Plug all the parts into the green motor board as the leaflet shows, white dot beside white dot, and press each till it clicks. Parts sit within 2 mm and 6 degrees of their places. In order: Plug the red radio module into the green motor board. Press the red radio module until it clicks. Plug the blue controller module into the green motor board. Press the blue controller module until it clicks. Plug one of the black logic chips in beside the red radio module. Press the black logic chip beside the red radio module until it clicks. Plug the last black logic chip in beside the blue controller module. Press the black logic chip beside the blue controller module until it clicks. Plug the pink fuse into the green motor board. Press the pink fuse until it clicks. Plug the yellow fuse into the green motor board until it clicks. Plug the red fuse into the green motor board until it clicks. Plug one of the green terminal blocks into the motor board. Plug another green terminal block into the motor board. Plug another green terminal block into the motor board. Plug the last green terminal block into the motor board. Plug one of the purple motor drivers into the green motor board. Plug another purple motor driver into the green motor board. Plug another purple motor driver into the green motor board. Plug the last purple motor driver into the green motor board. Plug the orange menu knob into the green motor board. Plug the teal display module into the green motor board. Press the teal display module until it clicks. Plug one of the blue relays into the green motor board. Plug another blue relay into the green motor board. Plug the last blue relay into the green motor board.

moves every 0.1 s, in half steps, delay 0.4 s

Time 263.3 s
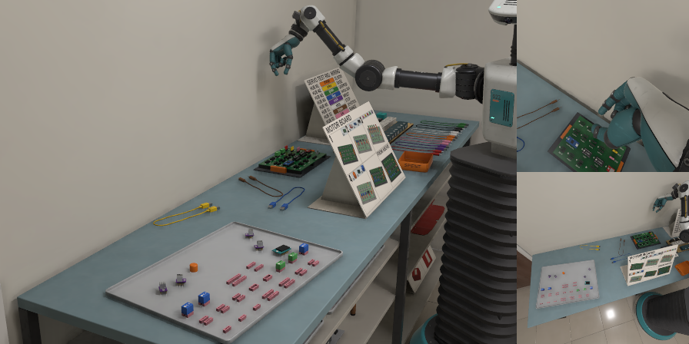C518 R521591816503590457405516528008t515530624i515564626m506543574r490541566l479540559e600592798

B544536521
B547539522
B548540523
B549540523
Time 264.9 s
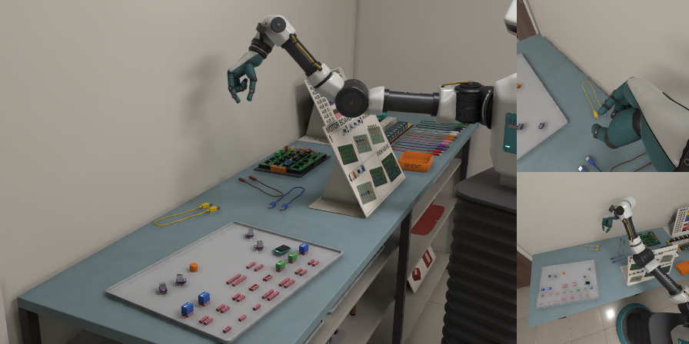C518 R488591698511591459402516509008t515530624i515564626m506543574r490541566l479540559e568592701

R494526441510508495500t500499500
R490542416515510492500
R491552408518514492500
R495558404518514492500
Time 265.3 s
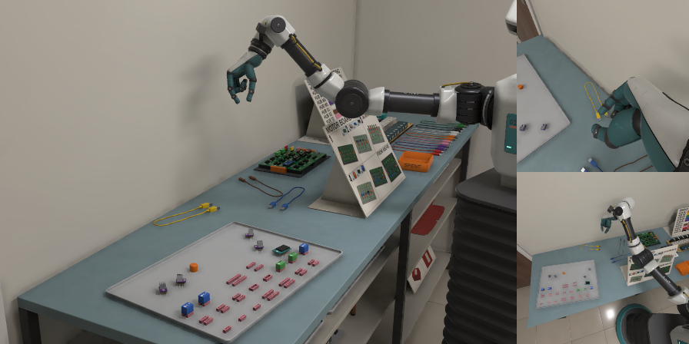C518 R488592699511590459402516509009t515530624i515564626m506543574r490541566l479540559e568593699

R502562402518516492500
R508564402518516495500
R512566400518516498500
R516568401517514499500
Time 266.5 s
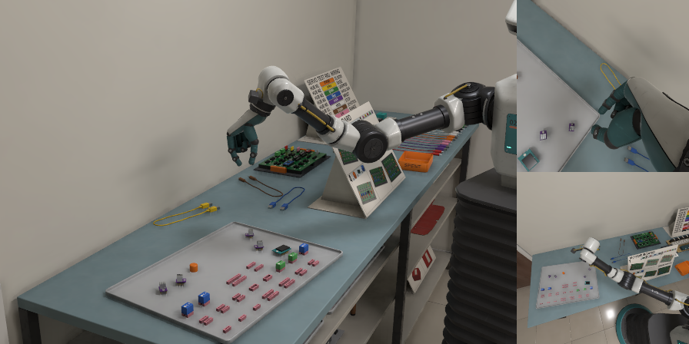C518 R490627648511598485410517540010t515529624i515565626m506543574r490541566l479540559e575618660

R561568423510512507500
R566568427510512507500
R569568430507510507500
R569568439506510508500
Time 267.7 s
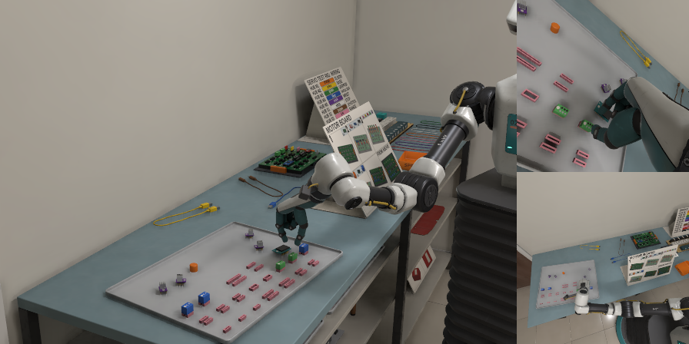C518 R519665612500600500419500558010t515529624i515565626m506543574r490541566l479540559e603643639

hold
hold
R501496501
hold
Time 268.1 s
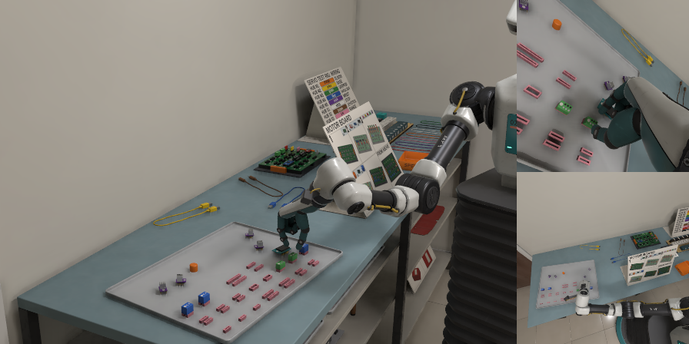C518 R519666612500600500419500558010t515529624i515565626m506543574r490541566l479540559e603643639

hold
R501496501
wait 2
R504510498500502500500
R504524498501504499500
R504530498
R503524500
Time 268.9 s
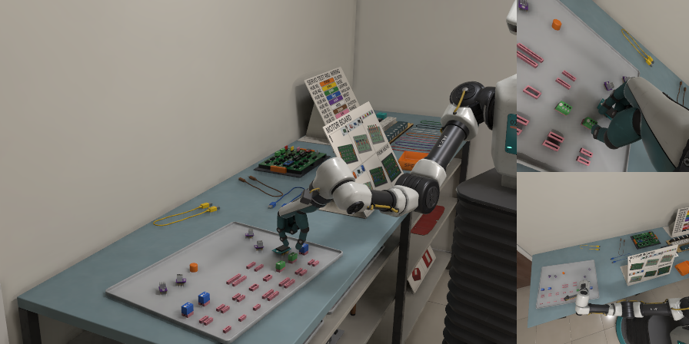C518 R518666612500600500419500558010t515529624i515565626m506543574r490541566l479540559e603643640

R503516500
R504512501
hold
hold
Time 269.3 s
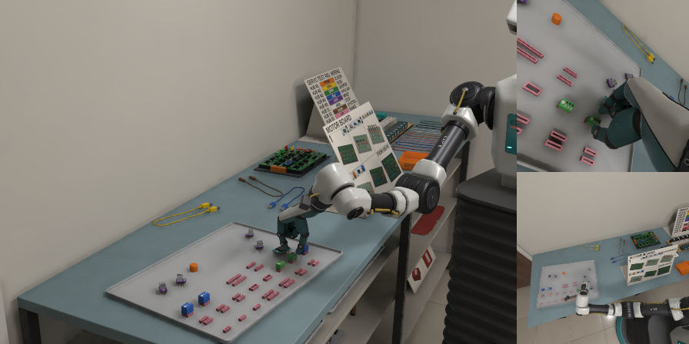C518 R519671612500600500420500560010t515529624i515565626m506543574r490541566l479540559e603644640

hold
R503496497t500504500i500494500
R501496496
Rt500504500i501494500
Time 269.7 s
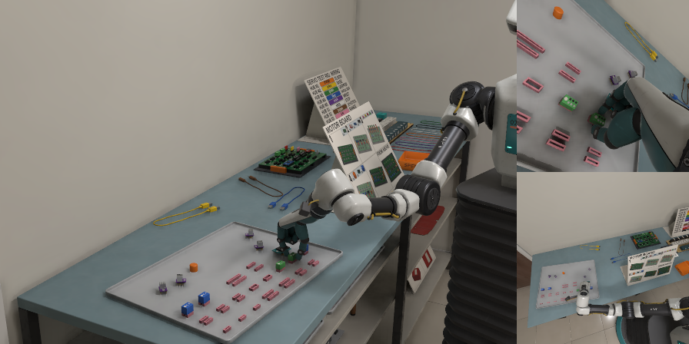C518 R519673612500600500420500560010t515529624i515565626m506543574r490541566l479540559e604645640

Rt500504500i501494500
R503492500t500501500i500497499
R503488500t501506498i501492497m500500499r500500499l500500499
R503480500t501512496i502487495m500500497r500500497l500500497
R503472500t501514495i502486495
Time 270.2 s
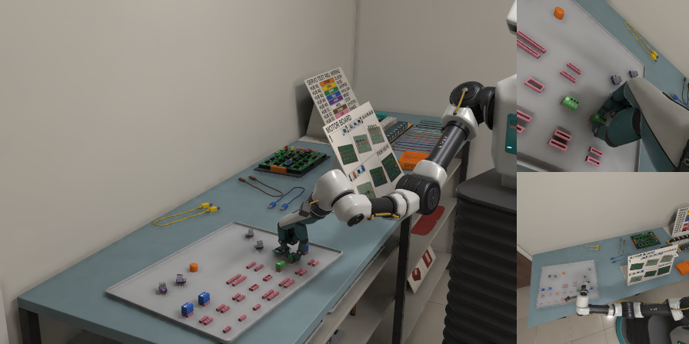C518 R519673611500600500420500560004t515532624i516559626m506543574r490541566l479540559e604644640

R499456504t501515495m500500497r500500497
R494440513m500500497r500500497l501501498
R475424531500496497500t502513496m500500497l501501498
R458416549498494496500m500500497r500500497l501501498
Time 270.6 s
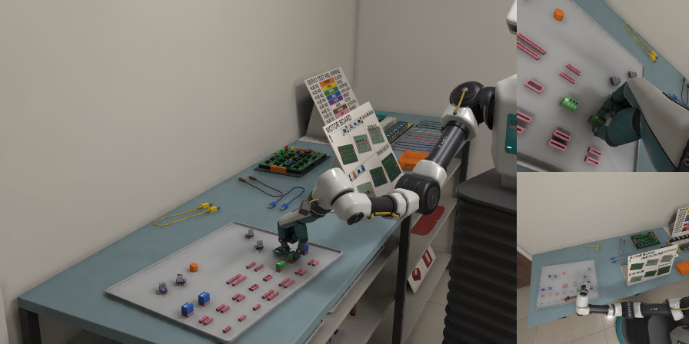C518 R518671611500600500420500560002t515533624i516557625m506544572r490541564l479540557e603643639

R445420566500492494500m500500497l500500498
R440424578498490493500m500500497r500501497l500500498
R438430584497490494500
R439432588496490496500m500500497r500501498l500501498
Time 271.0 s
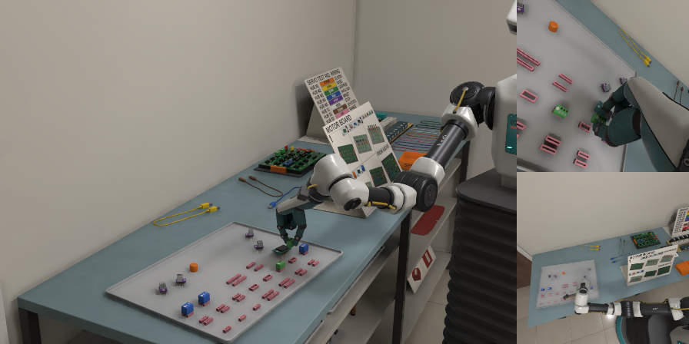C518 R514658616502600500419501558002t515534624i516557625m507544569r490541560l479541555e598639641

R442434591496490496500
R445434593496488496500
R449432595494488497500m500501498r500501499
R455432597491490498500
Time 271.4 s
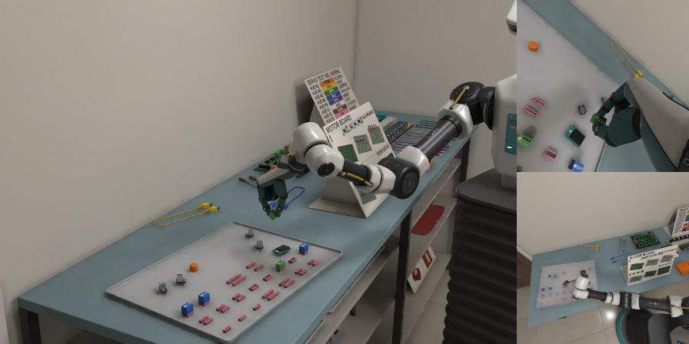C518 R502645631506600498415506553002t515534624i516557625m507544565r490541558l479541552e586631649

R461430600490490499500
R465430601489490501500
R471430603489490501500
R477428603487490502500
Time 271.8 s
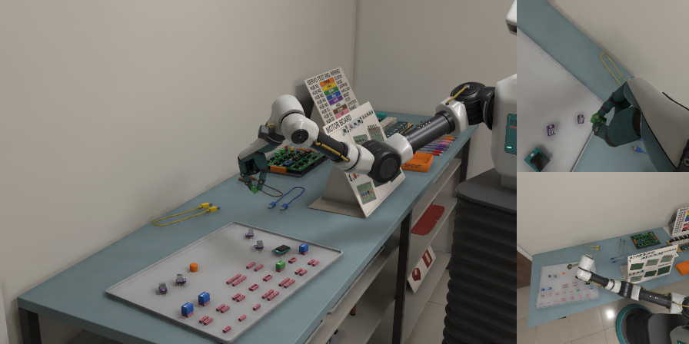C518 R493635647509600496412509547002t515534624i516557625m507545563r490542557l478542551e577622661

R484426604487490502500
R490426604486490504500
R495428604485490505500
R501428606483490506500
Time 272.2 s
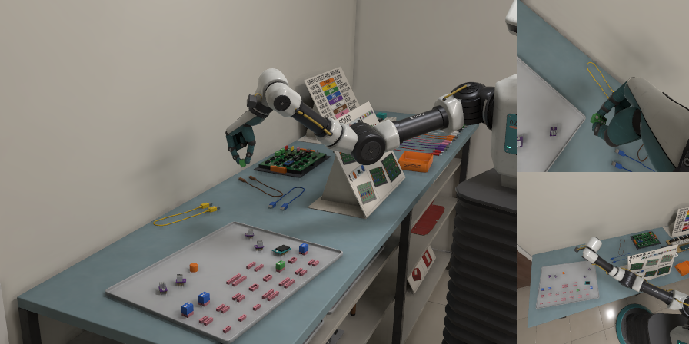C518 R485621669510599488409514539002t515534624i516557625m507545563r490542556l478542551e570613674

R508428604483490506500
R514428607483490509500
R521430605483488509500
R526434602482488511500
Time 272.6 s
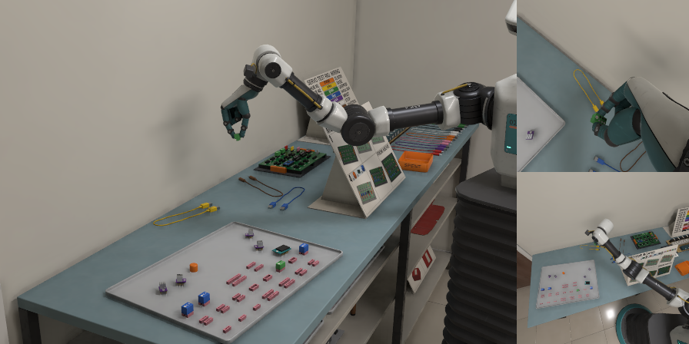C518 R483609686509598480406515532002t515534624i516557625m507545563r490542556l478542551e568604688

R529440591483490509500
R526452572486492509500
R519470542
hold
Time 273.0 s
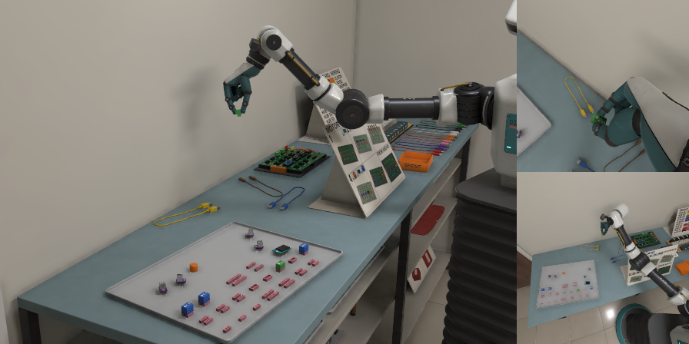C518 R485597705506595470404513524002t515534624i516557625m507545563r490542556l478542551e569595702

hold
hold
hold
hold
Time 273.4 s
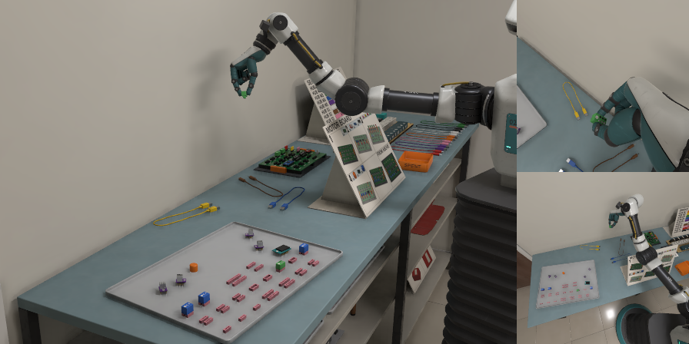C518 R489589717503593463402510518002t515534624i516557625m507545563r490542556l478542551e570591709

R507496501
hold
hold
R506498500
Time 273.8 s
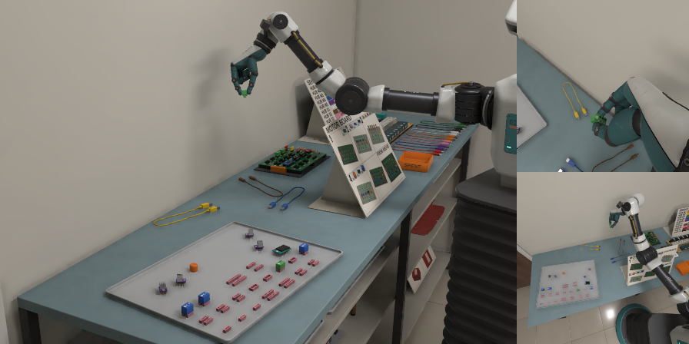C518 R489589717503593463402510518002t515534624i516557625m507545563r490542556l478542551e570591709

hold
hold
B499499500
B496497500
B491494499
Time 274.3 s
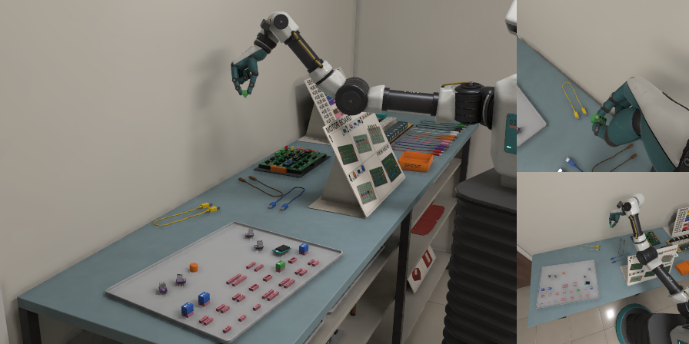C518 R489589718503593463402510518002t515534624i516557625m507545563r490542556l478542551e570592709

B485491498
R507496504 B480488498
B475486498
B471483497
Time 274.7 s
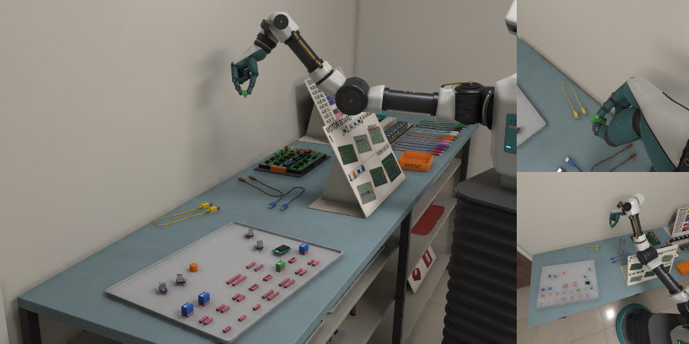C518 R489589720503593463402510518002t515534624i516557625m507545563r490542556l478542551e571592711

B467480496
B464478496
B461477496
B458475496
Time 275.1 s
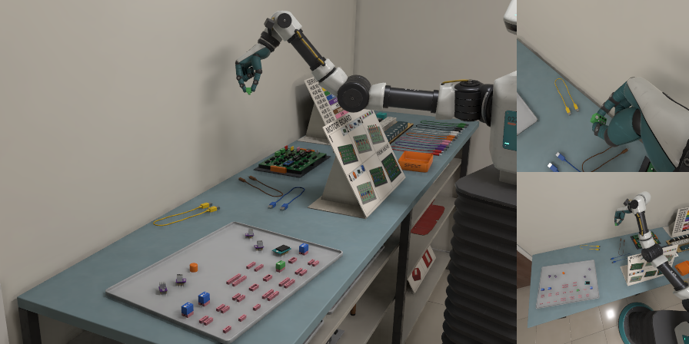C518 R493589732502593463402510519002t515534624i516557625m507545563r490542556l478542551e575592723

B457474495
B456473495
Rt503514496r499501499 B455473495
B454472496
